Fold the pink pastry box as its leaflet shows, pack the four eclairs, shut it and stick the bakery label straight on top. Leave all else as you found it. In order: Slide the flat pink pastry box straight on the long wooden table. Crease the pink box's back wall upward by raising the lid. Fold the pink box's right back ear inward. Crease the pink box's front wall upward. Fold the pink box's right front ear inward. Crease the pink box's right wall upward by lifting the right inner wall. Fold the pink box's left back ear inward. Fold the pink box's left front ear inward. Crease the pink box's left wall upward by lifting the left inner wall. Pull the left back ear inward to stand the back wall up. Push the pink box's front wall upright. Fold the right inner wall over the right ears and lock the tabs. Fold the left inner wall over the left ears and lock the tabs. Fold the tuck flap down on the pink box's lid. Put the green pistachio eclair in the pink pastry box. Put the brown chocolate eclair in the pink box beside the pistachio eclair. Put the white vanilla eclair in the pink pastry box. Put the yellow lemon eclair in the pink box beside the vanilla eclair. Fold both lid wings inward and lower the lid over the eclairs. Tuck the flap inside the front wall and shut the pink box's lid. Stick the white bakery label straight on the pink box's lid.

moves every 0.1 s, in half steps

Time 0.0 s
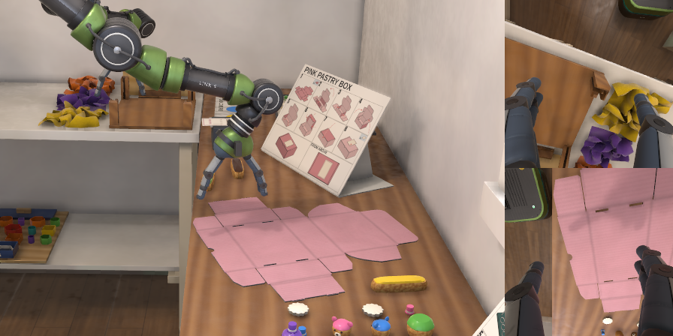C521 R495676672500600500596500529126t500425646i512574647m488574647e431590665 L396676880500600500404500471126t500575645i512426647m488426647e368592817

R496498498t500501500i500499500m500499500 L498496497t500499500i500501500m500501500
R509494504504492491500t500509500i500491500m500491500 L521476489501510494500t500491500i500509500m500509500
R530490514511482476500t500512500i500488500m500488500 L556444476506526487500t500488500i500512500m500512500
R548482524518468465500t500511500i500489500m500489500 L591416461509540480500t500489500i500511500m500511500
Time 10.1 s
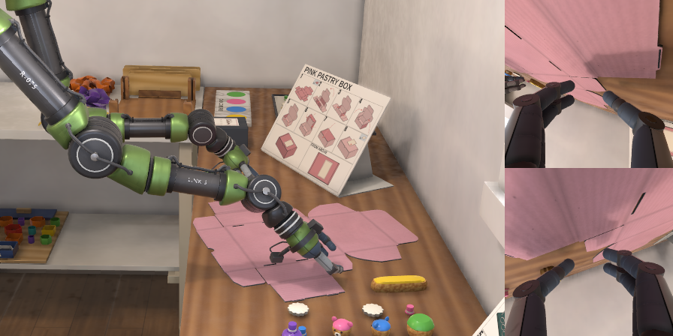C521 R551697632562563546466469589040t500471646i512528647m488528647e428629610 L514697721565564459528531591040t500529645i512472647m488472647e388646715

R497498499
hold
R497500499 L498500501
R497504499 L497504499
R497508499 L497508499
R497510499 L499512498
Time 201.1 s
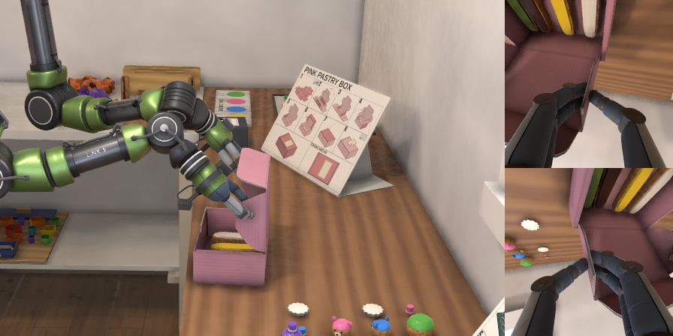C521 R503665618565569532471484594000t500493644i512506646m488507646e379638596 L505665673568569475519517597000t500506644i512493646m488492646e385637703

R493498530504546500500t500518491i500484492
R495498522502534499500
hold
R497498507500508500500
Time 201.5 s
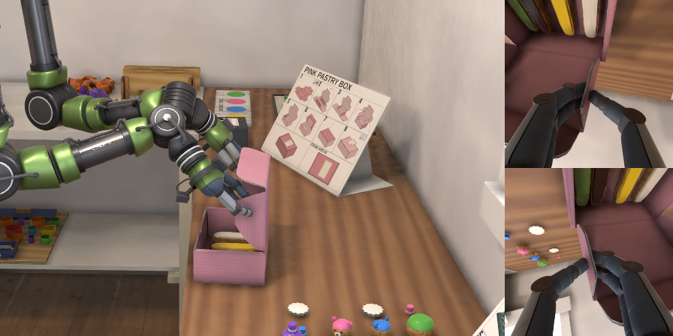C521 R503664621570569520488483598000t500493644i512507646m488507646e382638597 L505665673568569475519517597000t500506644i512492646m488492646e385637703

hold
hold
hold
R488506503500500488500 L488506496500502488500t500484492i500517491
R478512502499500477500 L479512497499502477500
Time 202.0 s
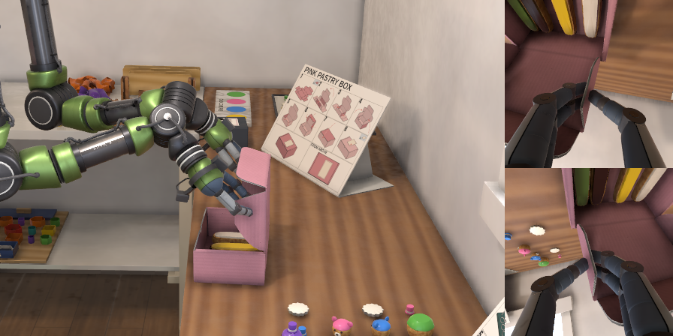C521 R503664621570568520489483598000t500493644i512507646m488507646e382638597 L505665673569568475519517597000t500506644i512492646m488492646e385637703

R469518503498500468500 L467518497498502468500
R464518504498498463500 L466518498499502465500
R464522504500498462500 L465520497498502463500
R466524503499498461500 L467524497498502463500
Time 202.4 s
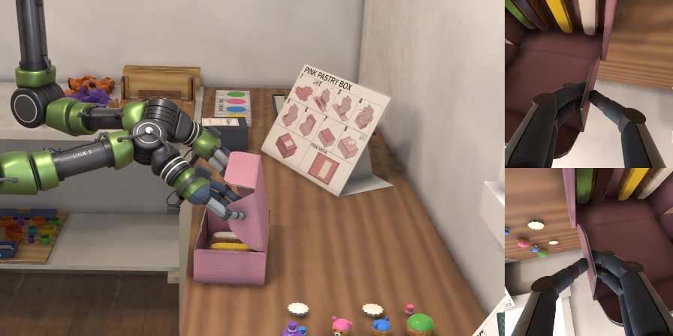C521 R498667621581555519486486598000t500493644i512507646m488507646e372637593 L501667673580554475521513597000t500506644i512492646m488492646e375638708

R469526503499498461500t500517492i500483491 L470526498498502463500
R471528502499500461500 L472528497498502463500
R472530504500500462500 L472530497498502463500
R472532504500498462500 L472530497499502461500
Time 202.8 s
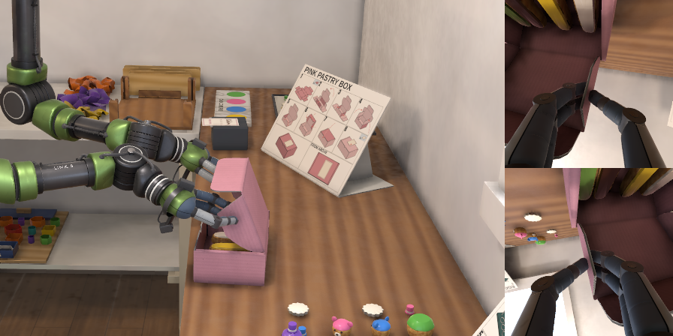C521 R494670622591537518484490598000t500493644i512506646m488507646e365636589 L496671673589537474524510597000t500506644i512492646m488492646e368637712

R473532503500498462500 L473532496499502461500
R475534502498498463500 L476534496500502462500i500518490
R478536502498498463500 L479534497498502463500
R481536503497498462500 L482534497498502463500
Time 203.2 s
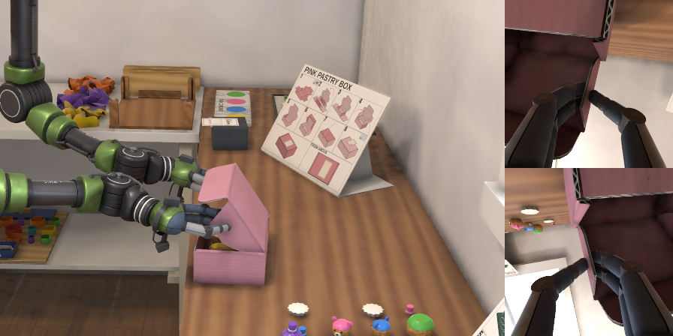C521 R491675622597518518482495598000t500493644i512506646m488507646e364636587 L493675673595517474526505597000t500506644i512492646m488492646e366637714

R483536504499498461500 L483536496498502463500
R483534504500498462500 L485534495499502465500
R488526503500498474500 L488526496500502474500
L493514497
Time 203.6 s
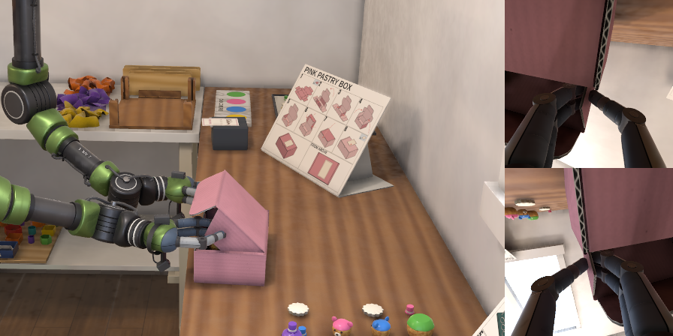C521 R488680622598499519481499598000t500492644i512506646m488507646e368637589 L490680673596499473527501596000t500506644i512492646m488492646e369637712

L498504497500500493500
hold
L499500498
hold
hold
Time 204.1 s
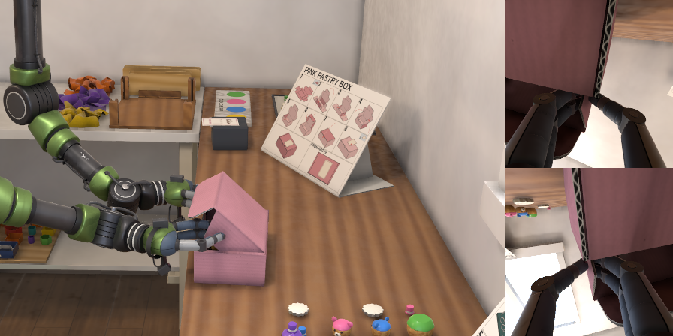C521 R488680622598496519481499598000t500492645i512507646m488507647e368637589 L490680673596496473527501596000t500506644i512492646m488492646e370637711

Rt500509497i500491496m500492497
Rt500499500i500499500m500499500
Rt500499500i500501500m500501500
Rt500497500i500503500m500503500 Li500519490m500514494
Rt500497499i500504499m500504499
Rt500493500i500509500m500509500
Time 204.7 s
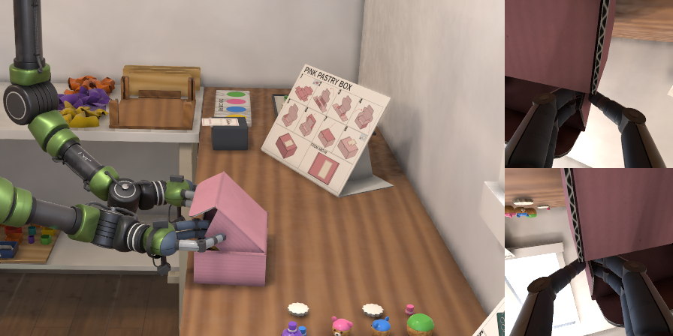C521 R488680622598497519481499598005t500487645i512510646m488510646e368637589 L490680673596496473527501596000t500506644i512492646m488492647e370637711

R498500501t500489500i500511500m500511500
Rt500489500i500509501
Rt500492500
Rt500499500
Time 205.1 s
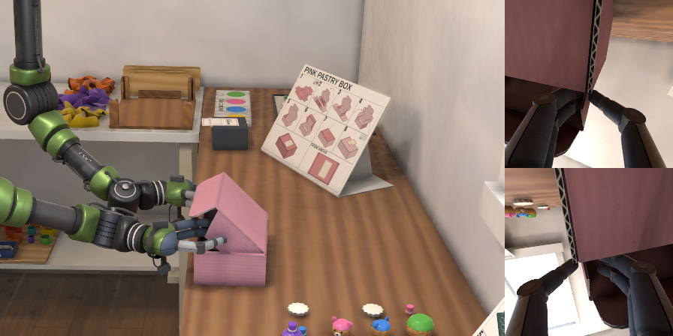C521 R488680622598497519481499598026t500476645i512519647m488520647e368637589 L490680673596496473527501596000t500506644i512493646m488492647e370637711

Rt500502500 Lt500485493i500519490m500515492
hold
R486500497
R464500492
R440502488
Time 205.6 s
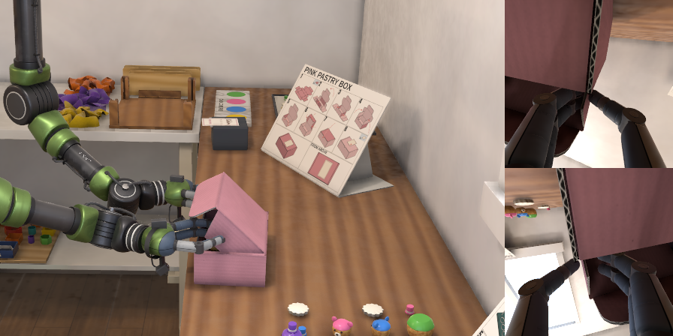C521 R487680622598497519481499598024t500478645i512519647m488520647e367636588 L490680673596496473527501596000t500507644i512493646m488492647e370637711

R426502485
R426498466
R434492431501500502500
R448478412502498511500
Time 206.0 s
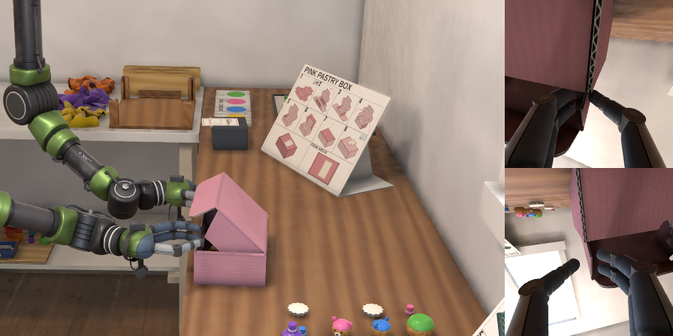C521 R475681617598497519481499598024t500478645i512519647m488520647e359634582 L490680673596496473527500596000t500507644i512493646m488492647e370637711

R464458414503496524500
R484438449505494537500
R507422496506494543500
R528416537507492545500
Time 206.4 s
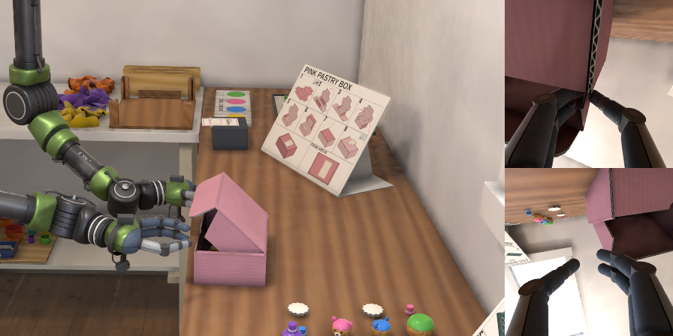C521 R472673607597513521479493598024t500478645i512519647m488520647e343629580 L490680673596496473527500596000t500507644i512493646m488492647e370637711

R546420561506490546500
R561432570505490549500
R571442571505490549500
R577454572505488549500
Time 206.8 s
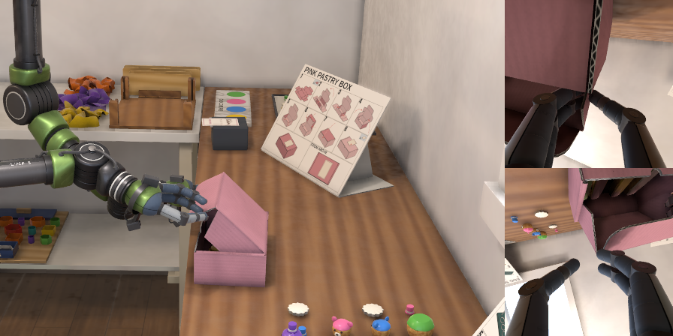C521 R480662616590536526478484596024t500478645i512519647m488520647e349631582 L490680673596496473527500596000t500507644i512493646m488492647e370637711

R580462572504488550500
R574484574502488548500
R560514578503490546500
R536536567502492537500
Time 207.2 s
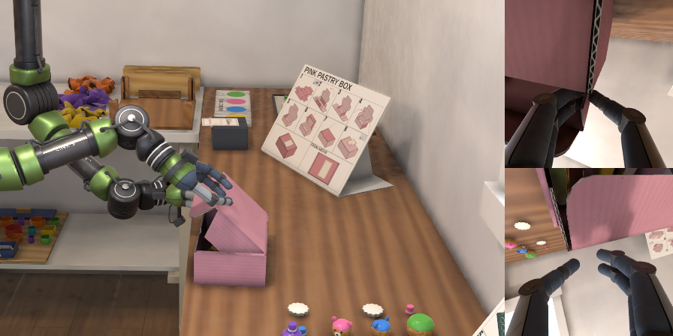C521 R492659628576557532478477595024t500478645i512519647m488520647e369637591 L490680673596496473527501596000t500507644i512493646m488492647e370637711

R512538545
R494528520
hold
Ri500501500
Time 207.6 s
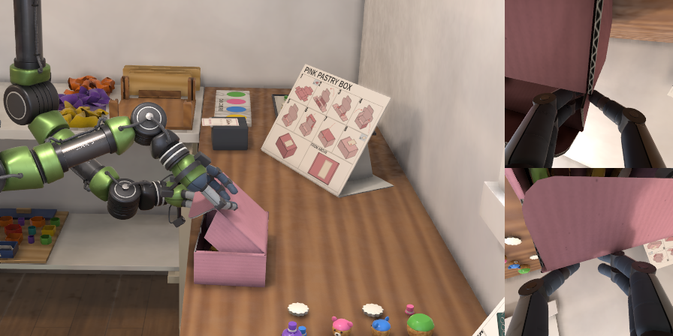C521 R494664633569564534479474594024t500478645i512519647m488520647e375637594 L490681673596496473527500596000t500507644i512493646m488492647e370637711

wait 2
Lt500492497i500510495m500508496
Lt500501500i500501500m500501500
Ri500502501 Lt500502500i500499500m500499500
Lt500503500i500497500m500497500
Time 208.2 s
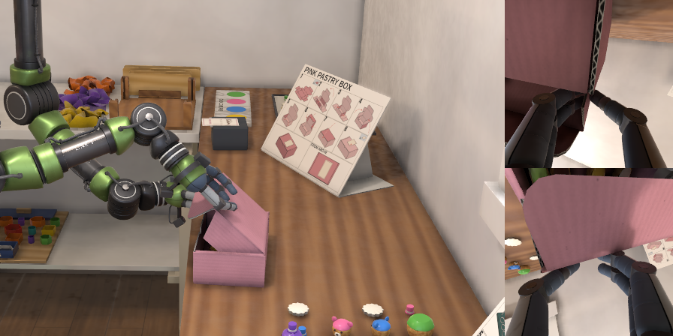C521 R494664633569564534479473594024t500478645i512519646m488520647e375637594 L490681673596496473527500596001t500509645i512491646m488491647e370637711

Lt500503500i500496500m500496500
Lt500508500i500492500m500492500
Ri500502500 Lt500511500i500491500m500491499
Lt500509501m500493500
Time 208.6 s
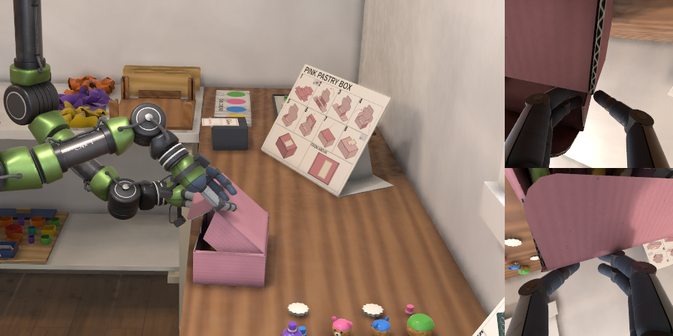C521 R493665633569564534479474594024t500478645i512520647m488520647e374637594 L490681673596496473527500596017t500517645i512484646m488483646e370637711

Li500495501
Li500497500
Lt500501500m500499500
Li500499500
L486500504
L463500509
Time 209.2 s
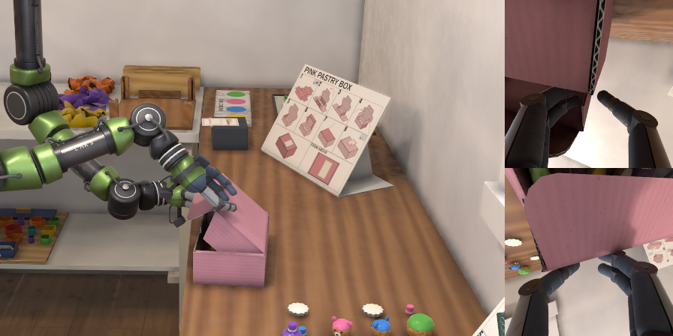C521 R493665633569564534479474594024t500478645i512520646m488520647e374637594 L490681673596496473527500596024t500521645i512480646m488480647e370637711

L441502516
L428502520
Ri500501501 L423502521
L420502523
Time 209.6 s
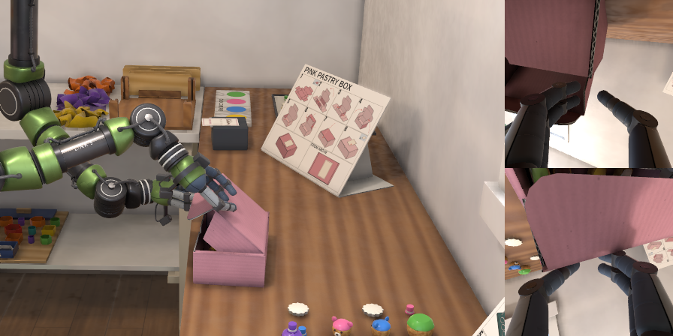C521 R493665633569564534479474594024t500478645i512520646m488520647e374637594 L480681676596496473527500596024t500521645i512480647m488480647e364636717

L417502522
L417502522
L429486508500498504500
L451458479502492515500
